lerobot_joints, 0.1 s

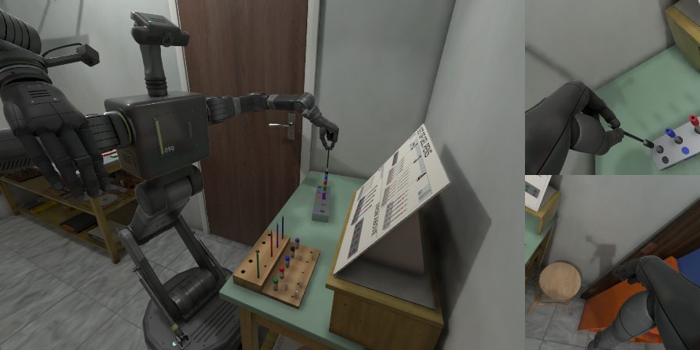R joints 109 80 -62 118 -90 98 -143, 369 -361 437, 0 0 -100, 100 0 0, 96, tips 15 -12 123, 21 106 124, 4 106 125, -13 107 122, -28 104 102. L joints 105 100 -99 113 64 -60 40, 398 533 240, 8 3 -100, -93 -37 -8, 0, tips 16 -38 124, 16 -54 125, 6 -44 66, -10 -42 59, -22 -41 53. Torso joints 296. Base. Camera 797 -464 589, -56 72 -42, 79 61 -2
{"right_j1.pos": 108.8, "right_j2.pos": 79.6, "right_j3.pos": -62.4, "right_j4.pos": 117.6, "right_j5.pos": -89.6, "right_j6.pos": 98.4, "right_j7.pos": -142.7, "right_grip.pos": 100, "right_thumb_x.pos": 14.9, "right_thumb_y.pos": -12.1, "right_thumb_z.pos": 123.1, "right_index_x.pos": 21.1, "right_index_y.pos": 105.7, "right_index_z.pos": 124.2, "right_middle_x.pos": 3.9, "right_middle_y.pos": 106.3, "right_middle_z.pos": 125.3, "right_ring_x.pos": -12.5, "right_ring_y.pos": 106.7, "right_ring_z.pos": 121.6, "right_little_x.pos": -28.2, "right_little_y.pos": 104.4, "right_little_z.pos": 102.2, "left_j1.pos": 105.3, "left_j2.pos": 100.5, "left_j3.pos": -99.3, "left_j4.pos": 112.9, "left_j5.pos": 63.6, "left_j6.pos": -60.4, "left_j7.pos": 40.1, "left_grip.pos": 0, "left_thumb_x.pos": 16.2, "left_thumb_y.pos": -38.4, "left_thumb_z.pos": 124.1, "left_index_x.pos": 16.4, "left_index_y.pos": -54.0, "left_index_z.pos": 125.4, "left_middle_x.pos": 6.4, "left_middle_y.pos": -44.3, "left_middle_z.pos": 65.8, "left_ring_x.pos": -10.1, "left_ring_y.pos": -41.7, "left_ring_z.pos": 58.7, "left_little_x.pos": -22.0, "left_little_y.pos": -40.9, "left_little_z.pos": 53.1, "t1.pos": 295.8, "forward.pos": 0.0, "left.pos": 0.0, "turn_left.pos": 0.0}

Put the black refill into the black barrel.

{"right_j1.pos": 108.8, "right_j2.pos": 79.6, "right_j3.pos": -62.4, "right_j4.pos": 117.6, "right_j5.pos": -89.6, "right_j6.pos": 98.4, "right_j7.pos": -142.7, "right_grip.pos": 100, "right_thumb_x.pos": 14.9, "right_thumb_y.pos": -12.0, "right_thumb_z.pos": 123.1, "right_index_x.pos": 21.1, "right_index_y.pos": 105.6, "right_index_z.pos": 124.3, "right_middle_x.pos": 3.9, "right_middle_y.pos": 106.3, "right_middle_z.pos": 125.3, "right_ring_x.pos": -12.6, "right_ring_y.pos": 106.7, "right_ring_z.pos": 121.6, "right_little_x.pos": -28.2, "right_little_y.pos": 104.3, "right_little_z.pos": 102.2, "left_j1.pos": 101.9, "left_j2.pos": 99.7, "left_j3.pos": -102.7, "left_j4.pos": 112.8, "left_j5.pos": 59.6, "left_j6.pos": -55.6, "left_j7.pos": 43.7, "left_grip.pos": 0, "left_thumb_x.pos": 17.7, "left_thumb_y.pos": -43.0, "left_thumb_z.pos": 122.7, "left_index_x.pos": 17.0, "left_index_y.pos": -50.0, "left_index_z.pos": 124.1, "left_middle_x.pos": 6.3, "left_middle_y.pos": -44.5, "left_middle_z.pos": 65.2, "left_ring_x.pos": -10.2, "left_ring_y.pos": -41.7, "left_ring_z.pos": 58.3, "left_little_x.pos": -21.7, "left_little_y.pos": -40.9, "left_little_z.pos": 53.1, "t1.pos": 295.7, "forward.pos": -0.1, "left.pos": -0.1, "turn_left.pos": 0.0}
